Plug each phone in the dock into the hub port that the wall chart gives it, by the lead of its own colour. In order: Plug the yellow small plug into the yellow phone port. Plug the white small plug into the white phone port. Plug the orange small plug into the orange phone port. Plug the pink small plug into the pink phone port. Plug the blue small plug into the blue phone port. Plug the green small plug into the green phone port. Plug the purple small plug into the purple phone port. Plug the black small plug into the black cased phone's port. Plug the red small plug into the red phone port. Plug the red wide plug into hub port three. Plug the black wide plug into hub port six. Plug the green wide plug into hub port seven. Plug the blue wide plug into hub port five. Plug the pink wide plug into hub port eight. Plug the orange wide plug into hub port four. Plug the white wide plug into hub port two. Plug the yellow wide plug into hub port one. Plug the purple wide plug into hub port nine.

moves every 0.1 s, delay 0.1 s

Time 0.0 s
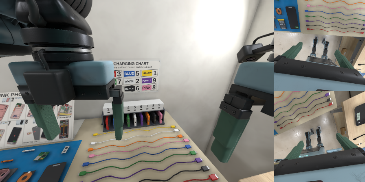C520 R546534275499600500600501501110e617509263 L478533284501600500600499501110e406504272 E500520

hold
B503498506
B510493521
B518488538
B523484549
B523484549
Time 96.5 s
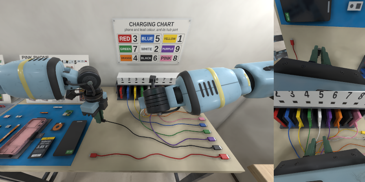C537 R515584337506567574595474516024e582520293 L459592322495599489523512596012e402525286 E500537

R473491475506491486500 L535482533494515503500
R478492480506491486500e463485498 L540481527494516503500
R483494485506491486500 L543481521494516503500
R487496489506491486500 L541484510494516502500
R489497492507491486500 L537488500494514502500
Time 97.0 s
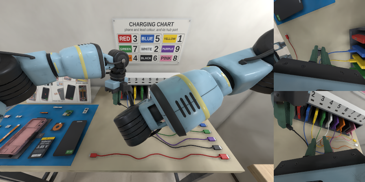C537 R503580326509556582582450526024e566514293 L477582337487597480547524585012e428526295 E500537

R491497494507491486500 L526494494496511502500
R492497495506491486500 L516498491497507501500
R493497498506491486500 L507500494499503500500
R494499499507491486500 L502500498500501500500
R496499499507491486500
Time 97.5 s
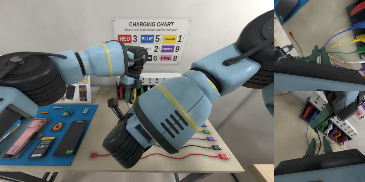C537 R498579323507543590561427530024e555510290 L490579335481595476560531574012e444527296 E500537

R496499499506491486500
R496499501506491486500
R495500502507491486500
R495501504506492487500
R496501507505493488500e496504501
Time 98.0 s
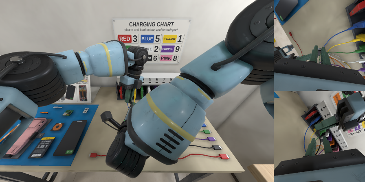C537 R496579323501529596533410527024e547507287 L490579335480595476560531574012e444527295 E500537

R498502512504495492500e505510507
R499504516502498496500e506510507
R499504516
R500503513
R500502508
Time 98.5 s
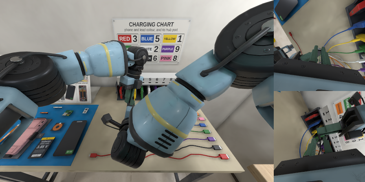C537 R494580331497524597519405524024e547510289 L490579335480595476560531574012e443527295 E500537

hold
hold
R500500499500499500476
hold
hold
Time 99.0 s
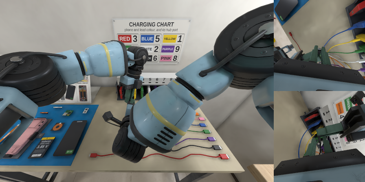C537 R494581332496524597519405524017e547511289 L490579335480595476560531574012e444527295 E500537

hold
L500500500500500500510
L500500500500500500509
hold
hold
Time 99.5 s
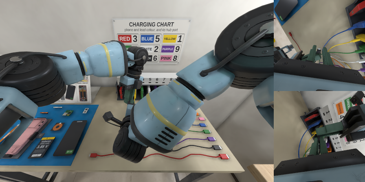C537 R495581332496524597519405524007e547510289 L490579335480595477560531574021e443527296 E500537

L499499501
L494498506
L490496511
L489496511
L491497508
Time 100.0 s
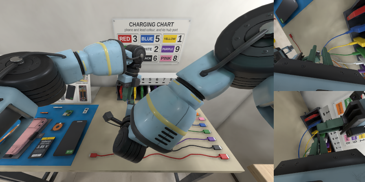C537 R495581332496524597519405524007e547510289 L486578338481595476560531574021e443527295 E500537

L495498505
hold
hold
hold
hold
R507500503498503504500 L491504495502495499500
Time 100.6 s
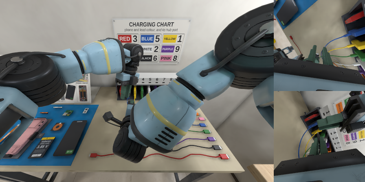C537 R495581332496524597519405524007e547510289 L485577340480595476560531574021e443527295 E500537

R514501506496505508500 L481509489504490499500e461493498
R519501507495507511500 L473512484505487498500e450491495
R523501508494509513500 L470514481506485497500
R525501509494509514500 L468514480507483497500
R525501510494509514500 L467515479507483497500
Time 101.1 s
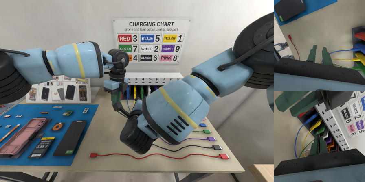C537 R504581335503532595540413529007e557511291 L473583332488598482543521588021e423524293 E500537

R525502510493509514500 L469516474507483497500
R525502509493509514500 L472516468507484498500
R525501509494509514500 L477516460506485498500
R525501509494509514500 L484515454505487498500e464499477
R524501509493509514500 L490514451504490498500e471499479
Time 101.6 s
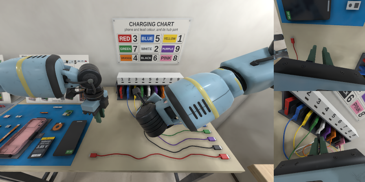C537 R517581341508545589566431529007e575513292 L458592315497600493515507599021e395524282 E500537

R524501509493509514500 L494513449503492499500e477499482
R524501509494509514500 L495512451502492499500
R524502508494509514500 L496511456502493499500
R524502508493509514500 L497509467502495499500
R524501509493509514500 L498505479501497500500
